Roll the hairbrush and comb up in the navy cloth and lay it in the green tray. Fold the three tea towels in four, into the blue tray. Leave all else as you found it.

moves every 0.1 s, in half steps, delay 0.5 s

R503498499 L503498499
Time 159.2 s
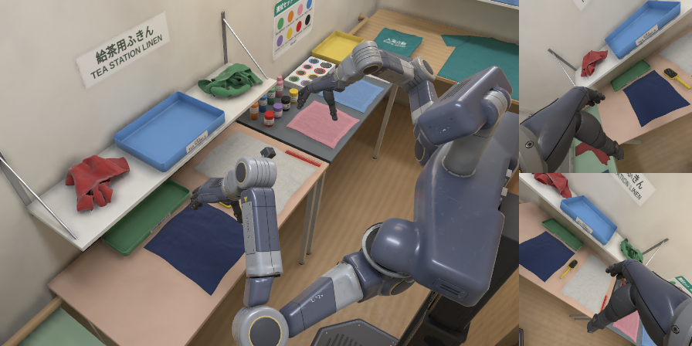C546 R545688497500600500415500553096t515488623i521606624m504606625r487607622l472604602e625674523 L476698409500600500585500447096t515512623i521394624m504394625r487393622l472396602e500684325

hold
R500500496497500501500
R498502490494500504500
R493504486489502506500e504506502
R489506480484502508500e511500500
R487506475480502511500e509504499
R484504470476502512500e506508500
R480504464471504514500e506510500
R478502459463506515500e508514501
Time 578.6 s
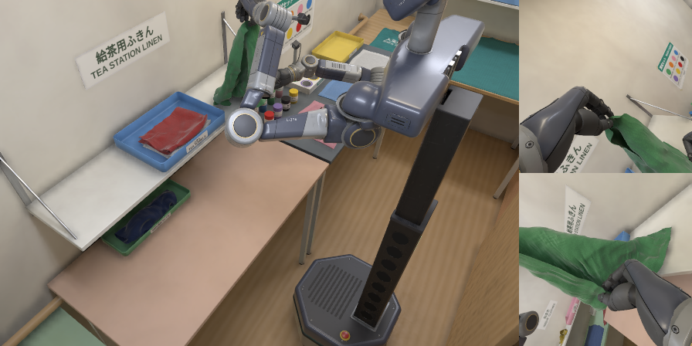C546 R504704552467491406407520531000t515539625i520551626m504549626r487547622l472549609e622723589 L494641551467579552512558419000t515460626i524446626m504446626r487454621l473451609e491661444

R508494506509502499500 L500500494499502502500
R514490512515504500500 L500502489
R519484521522506500500 L497504486498502499500e502506486
R523480523528508501500 L497504481498504499500e502510484
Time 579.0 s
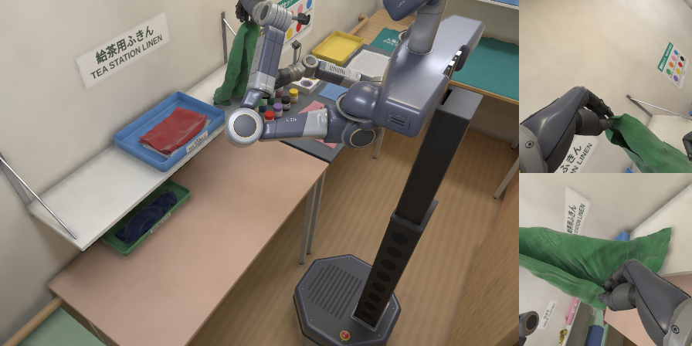C546 R504704552467491406407520531000t515539625i520551626m504549626r487547622l472549609e619729580 L494641551467579552512558419000t515460626i524446626m504446626r487454621l473451609e491661444

R521480522530508501500 L495506481498504499500e502516486
R520480519528506501500 L495506481498504499500e502516486
R520480519529506499500e505484515 L494506482498504499500e502512486
R520480519529508499500e510480528 L496508483498504499500
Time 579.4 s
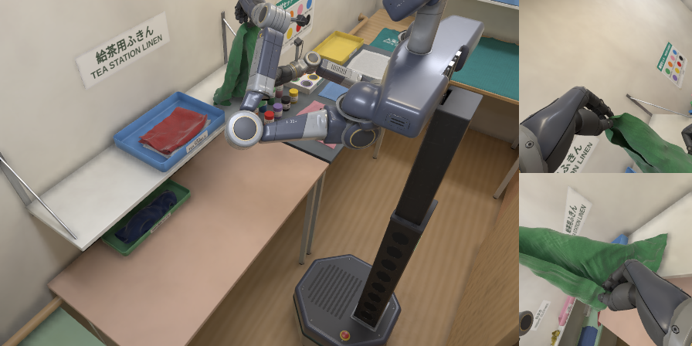C546 R507702556463504407408516537000t515539625i520551626m504549626r487547622l472549609e620729580 L493642549468579551510557418000t515460626i524446626m504446626r487454621l473451609e491662442

R520478519528508501500 L496510483498504499500
R520476519528508501500 L498508484498504499500
R518478518528508501500 L500508485498504499500
R517478518528508501500 L500510485498504499500
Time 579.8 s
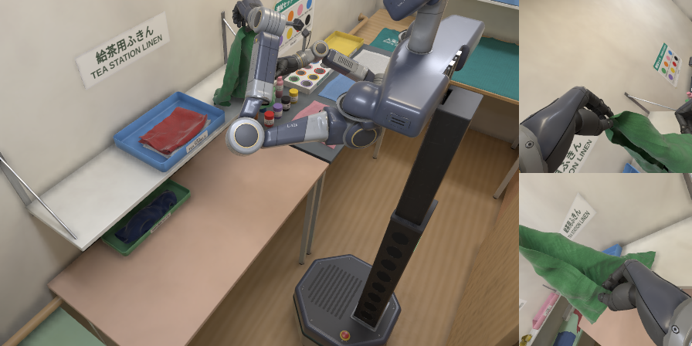C546 R510699560459522411410508543000t515539625i520551626m504549626r487547622l472549609e623725585 L491643545470580552508556418000t515460626i524446626m504446626r487454621l473451609e492665438

R517476516528508501500 L498510484498504499500
R518476514528506501500 L498512484498504499500
R518476514529506499500 L500512485500504500500
R515474515529508499500 L501512487500504500500
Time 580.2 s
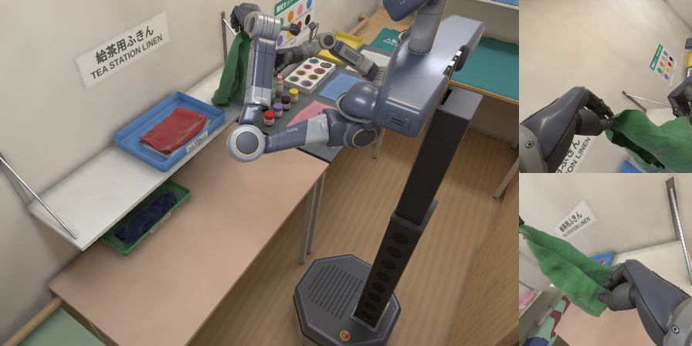C546 R514695565454540421413498550000t515539625i520551626m504549626r487547622l472549609e626721591 L490646542472581551506555417000t515460626i524446626m504446626r487454621l473451609e492668436

R515474515528508501500e504464528 L501514487498504499500
R516474513528508501500 L501514487497504501500
R515476511528508501500 L501514487498504499500
R513474510528508501500 L501516487498504499500
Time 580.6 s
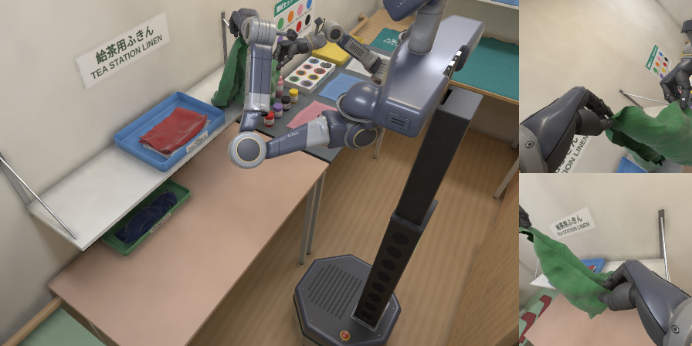C546 R517690570449558436417486553000t515540625i520551626m504549626r487547622l472549609e627715597 L489649539474582552503554416000t515460626i524447626m504446626r487454621l473451609e493672433

R513472510529508499500 L501516487498504499500
R513472510529506499500 L503516488498504499500e505514487
R511474509528506501500 L504516491498504499500
R511474509528508501500 L503518493497504501500
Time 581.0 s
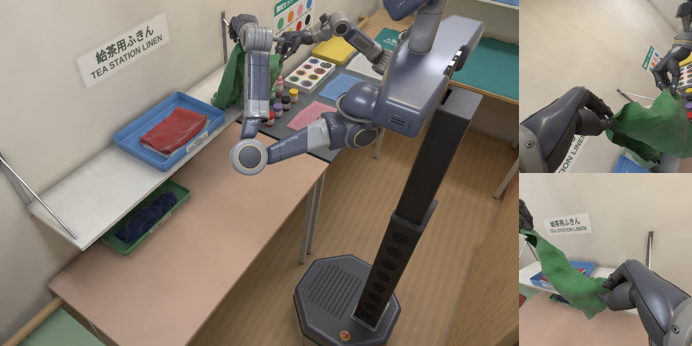C546 R520686573446568451420476554000t515540625i520551626m504549626r487547622l472549609e628708602 L489652537475582551501553415000t515460626i524447626m504446626r487454621l473451609e494676431

R512472507528508501500 L505518493498504499500
R510472506528508501500e493454517 L507518494498504499500
R508472506529508499500 L507518494498504499500
R509472504529508499500 L507518494498504499500
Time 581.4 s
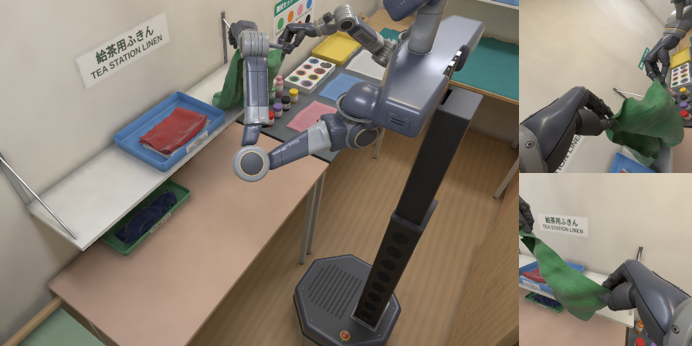C546 R522680577444577470422464552000t515540625i520551626m504549626r487547622l472549609e627700607 L489656534477583551499552415000t515461626i524447626m504446626r487454621l473451609e495679429

R509472504528508501500 L506520496498504499500
R507472503526506500500 L506520496
R507476503524506499500 L506516496498504499500
R506480502520506499500 L506512496
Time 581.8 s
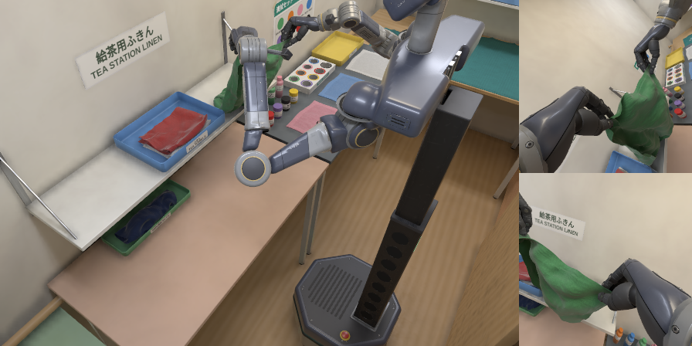C546 R524674580443582491426454548000t515540624i520551626m504549626r487547622l472549609e625690611 L490660533479584550497551414000t515461626i524447626m504446626r487454621l473451609e496683428

R504484500515504500500 L506510496
R504490500509502499500 L505506498499502502500
hold
R503498499 L503500499500500500500
